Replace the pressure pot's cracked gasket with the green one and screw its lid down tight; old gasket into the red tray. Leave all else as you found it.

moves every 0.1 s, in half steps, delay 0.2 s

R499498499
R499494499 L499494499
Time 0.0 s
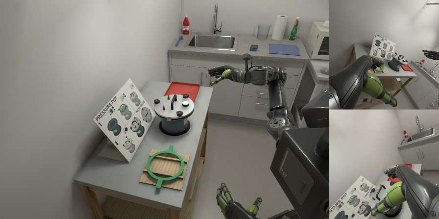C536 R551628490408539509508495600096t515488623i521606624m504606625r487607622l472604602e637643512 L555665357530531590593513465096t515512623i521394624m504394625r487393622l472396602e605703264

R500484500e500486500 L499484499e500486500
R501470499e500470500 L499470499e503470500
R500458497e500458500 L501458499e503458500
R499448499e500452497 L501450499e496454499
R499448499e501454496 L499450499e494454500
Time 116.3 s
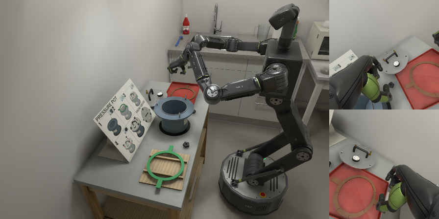C536 R526678618495599486404500529025t517519606i516575608m506544574r490540566l479539560e617652651 L511664567506599512595499469025t516481607i517425607m506456574r490460566l478461560e555657491

R505500504 B491557525
B491555524
B492550521
L503498503 B494542518
B495533514
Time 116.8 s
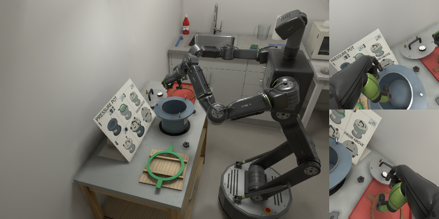C536 R514678573497599486402500520025t517519606i516575608m506544574r490540566l479539560e602652616 L504664521504599513597499477025t516481607i517425607m506456574r490460566l478461560e555657451

B497523510
B499511505
B500506503
B501513506
B501526511
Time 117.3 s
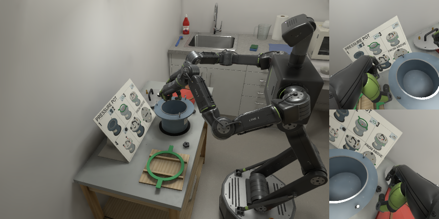C536 R509678550497599487401500515025t517519606i516575608m506544574r490540566l479539560e595652598 L502664498504599514598499482025t516481607i517425607m506456574r490460566l478461560e555657431

B501537516
B501546520
B501553522
B501556523
B501557524
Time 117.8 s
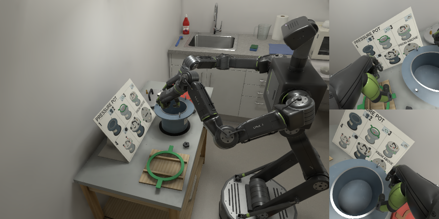C536 R502678524498599486400500509025t517519606i516575608m506544574r490540566l479539560e583652572 L497664471503599514599499488025t516481607i517425607m506456574r490460566l478461560e555657402

B501555524
B501551522
B501544519
B501536516
B501525511
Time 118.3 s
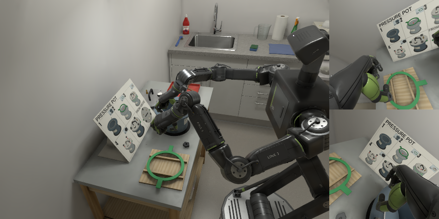C536 R494678485499599486400500502025t517519606i516575608m506544574r490540566l479539560e572652544 L493664433502599514600499496025t516481607i517425607m506456574r490460566l478461560e556657373

B501513506
hold
hold
hold
hold
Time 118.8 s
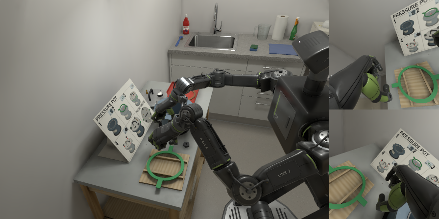C536 R491678468500599486400500498025t517519606i516575608m506544574r490540566l479539560e568652530 L493664416501599514600499499025t516481607i517425607m506456574r490460566l478461560e557657359

hold
hold
hold
hold
hold
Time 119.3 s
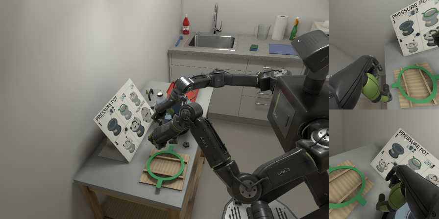C536 R491678468500599486400500498025t517519606i516575608m506544574r490540566l479539560e567652529 L493664416501599514600499499025t516481607i517425607m506456574r490460566l478461560e558657358

R508518498500506500500t500499500i500501500 L496530493508506500500t500501500i500499500
R513542493500512500500 L488564482516510499500
R518560490500516500500 L484586473522512498500
R520568490500518500500 L482594471524516497500
R520572490500518500500 L482598471524516499500
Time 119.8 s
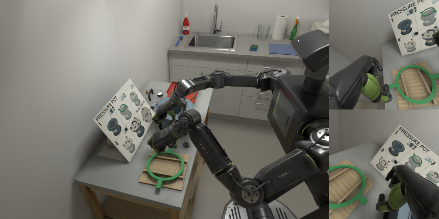C536 R492682468499599486400500502026t517519606i516575608m506544574r490540566l479539560e568655529 L491671415503598520600498495026t516481607i517425607m506456574r490460566l478461560e560662355

R520572490500520500500 L481598475526516499500
R521570492500518500500e506532489 L481600475526516499500
R519568494500516500500 L483598475524514499500
R512558498500510500500 L488584482516508499500
R506546499 L496570493508504500500
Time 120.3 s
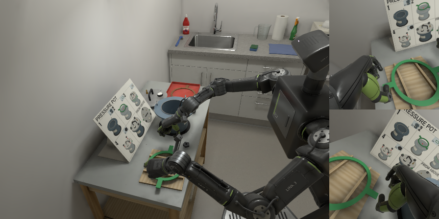C536 R497702465497599486402500520026t517518606i516576608m506544574r490540566l479539560e571665528 L486699408510590542598499480026t516481607i517425607m506456574r490460566l478461560e570677350

R502524502 L500538498
R504506501
L502496502500500500500
hold
R504498501500504500500t500502500i500499500 L500498502500502500500t500497500i500503500
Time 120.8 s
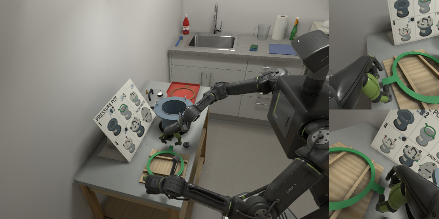C536 R498713465496599486403500524026t517518606i516576608m506544574r490540566l479539560e572670527 L484714406512587548597500475026t516481607i517425607m506456574r490460566l478461560e573683351

R518504498500518500500t500507499i501493498m500500499r500501499l500500499 L489504508500512500500t501493499i501506499m500500499r500500499l501500499
R532510496500528500500t500503500i500496500m500499500r500501501l501500500 L483512516500520500500t500497500i500503500m499500500r500501500l501500500
R526518497500520500500t500509498i501491497m500500499r500501499l500500499 L488518513500516500500t501492498i501508498m500500498r500500499l500500499
R510524500t500499500i500501501m500500501r500500501l500500501 L499522504t500502500i500499501m500500501r500500501l500500501
R504524501t500504499i501494498m500500499r500500499l500500499 L502522502t500497499i501506499m500500499r500500499l500500499
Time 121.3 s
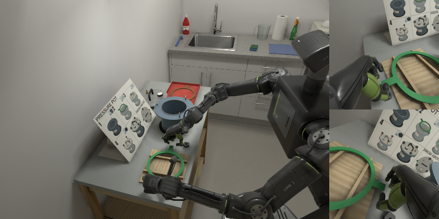C536 R502714464494599487407500537019t517523606i517571607m506543574r490540566l479539559e573673525 L482716408517586547594500466019t517477606i517429607m506456574r490460566l479461559e568680357

R504520499t500496501i499504502m500500501r500500501l500500501 L504520499t500504501i500496501m500500501r500500501l500500501
R502510500 L502510500i499497501
R502504500i499506502r500500501
Ri499505502 Lt499504501
Ri499505502
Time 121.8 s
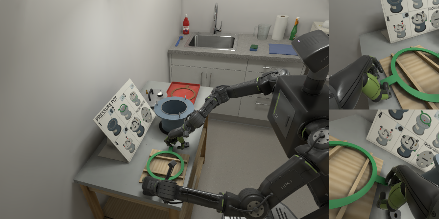C536 R503719464494599487408500538018t517523606i517569606m506543574r490541566l478539560e574675524 L481720408518586547594500465018t518476605i517429608m506456574r490460566l478461560e569681358

R502506502t501505500i500498502 L502506502498500500500t499497501i501505500
R502512502i500497502 L504512501t499497501
R502520502e500500498 L504518501i501505500
Rt500503500i500497502 Lt499497501i500505500
Ri500497502 L502518502i500505500
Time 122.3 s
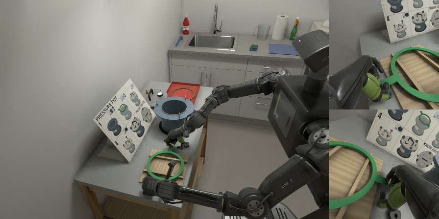C536 R503719464493599487408499539014t517526606i517568606m506544574r490540566l478539560e574675524 L481720408517587547594500465017t519476605i517432608m506456574r490460566l478461560e568681358

Lt498498502i500505500
R506518499501500496500t500502500i500498503 L503516504t498498502i501505500
R506518499t500503500i500498503 Lt498497502i501505500
Rt500503500 Lt498497502i501505500
Rt500503500i499499504 Lt498497503i500505500
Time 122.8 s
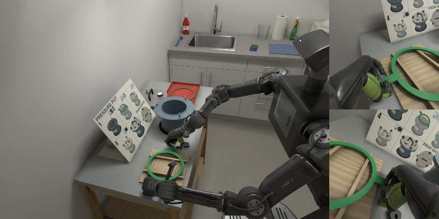C536 R502719465492599487408498539008t517529606i518562604m506544574r490540566l478539560e573674524 L481721407517587547594500465009t520472604i518439608m506456574r490460566l478461560e568681359

Rt500503500i499499504 Lt498497503i500505500
Rt500503500 Lt498497502i501505499
Rt501503500i500499504 Lt498496502i500501499
Rt501503500i500499504 Lt497496502
Rt500503500 Lt497496502
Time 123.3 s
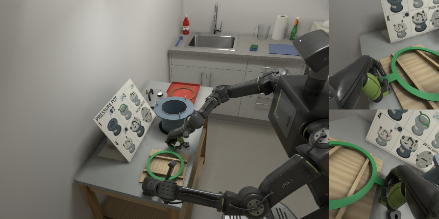C536 R502719465492599487408498539002t517534606i519558604m506544574r490540566l478539560e573674524 L481721408517587547594501465002t520467605i519444609m506456574r490460566l478461560e568681359

Rt500498500i500499504
Ri500499503 Lt497498502
R508512498i499499504 L504510501
R508506498i499499504 L504504501t497499502
R506498499 L504496499t498503501i501503499l500500499
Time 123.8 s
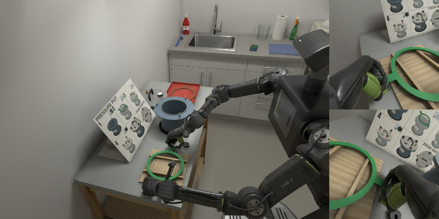C536 R502719465493599487408498539000t518534607i520554604m506544574r490540566l478539560e573674524 L481721408517587547594501465000t520461604i518443608m506456574r490460566l478461560e568681359

R506490499i500498502 L504488499t498499499i501506497m500500498r500500497l501500498
R506490499t500504499i500499500m500500499r500500499l501500499 L504486499t500496497i502509495m500500497l501500497
Rt501508497i501496497m500500497r500500497l501500497 Lt500494497m500500497r500500497
Rt501511495i502493495 L506494501t500494497i501506497m500500497r500500497l501500497
Rt500503501i500500501m500500501r500500501l500500501 Lt500493497m500500497r500500497
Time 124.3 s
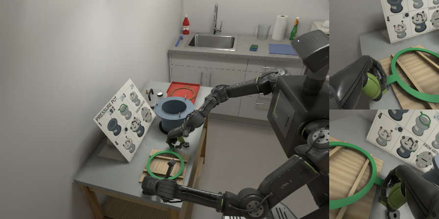C536 R503718464494599487408500539000t518535606i519552607m506543574r490540566l479539560e573674524 L481719408518587547594500465000t518460604i520449606m506456572r490460564l479461558e568681358

Rt499502502l500500502 Li501506498m500500497r500500497l500500498
Rt499502502i497501502 Lm500500497r500500497l500500498
Rt500502500i499500500 Lt501493497i501507497m500500497l500500498
R502504500t500502498i500497498m500500499r500500499l500500499 L502504500m500500497r500499497l500499498
R502512500m500500497r500500497l500500498 L502512500t500498499i498501500m500500497l500499498
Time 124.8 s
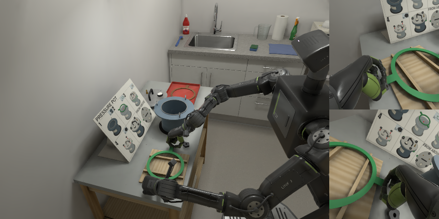C536 R503718464494599487408500539000t517540607i519552608m506543574r490540566l479539560e573674525 L482719408518587547594500465000t518460605i522450606m506456567r491460560l479460554e569681357

R502516500l500500497 L502516500t500499500i499500500l500499498
R502516500m500500497r500500497 L502514502t500500499i499499500m500499500r499498500l500499500
R504518499m500500497r500501498l501501498 L502516502t500498499i500502499m500500502r499499502l500500501
Rr500501498 Lt500495498i501506497r499499501
Rl500501499 Lt500493497i501508496m500499500r500499500
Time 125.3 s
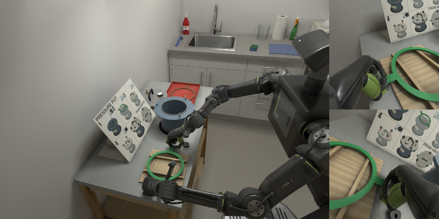C536 R503719464493599487408499539000t517539606i520551606m507544571r490540563l479539557e573674524 L481721407517587547594501465000t518460604i520448607m506456564r490458558l479459552e569681358

Rl500500499 Lm500499498r500499498l500499499
R500500500500500500500m500500499l500500499 L500500500500500500500t500492497r500499498l500499498
Ri500499501 Lm500500498
Li501508496r500500499
hold
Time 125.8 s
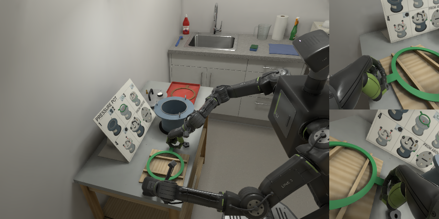C536 R502719464493599487408499539000t517539606i519550606m507544568r490541561l479540555e573675524 L481721407517587547594501465000t518460604i520449607m506455564r490457557l478458552e568681359

Lt501492497
Rt500502499 Li502507495
R502498500 L502498500t501493496
Li502507495
L502498502i502506495
Rt501501499 Lt501494496
hold
Rt500499500i500502500m500500501 Lt500497498i501503497
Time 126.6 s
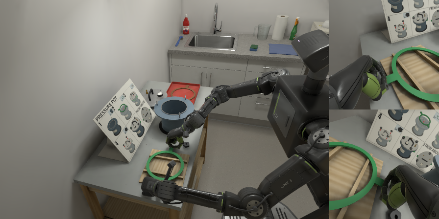C536 R502719464493599487408499539000t517539606i519551607m507544568r490541561l479540555e573674524 L481720407517587547594501465000t518459605i519449607m506455563r490457556l478458551e568681358

Rt499491502i498512502m500500502r500500502l500500502 Lt499508501i499491500m500501505r500500503l501501503
Rt498483502i497522501m499500505r500498503l500499504 Lt498521502i498477502m500500506r500503505l501502507
Rt499481501i497524501m499500505r500498504l500499504 Lt497523503i497474502m500502508r500502505l500502505
Ri498520500m500499503r500499503 Lt498520502m500500507r500501503
Rt500493499i498513500m500500502 Lt498514501i498493500r500500502l500500502
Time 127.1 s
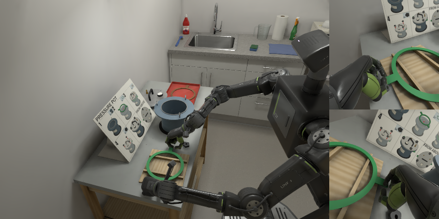C536 R502719464493599487408499539005t517531607i518560607m507543570r491541563l479540557e573674524 L481720407517587547594501465002t517466605i519441607m506456567r490458559l479460554e568681358

Ri499508500 Lt499509500r500500502
Rt500499499 Lm500500501r500500502
Ri499501501 Lt499502498i500501499r500500502l501500501
Rt500501500i500499501 Lt499501498r500500502
Ri500498501 Lt499500498r500500502l500500501
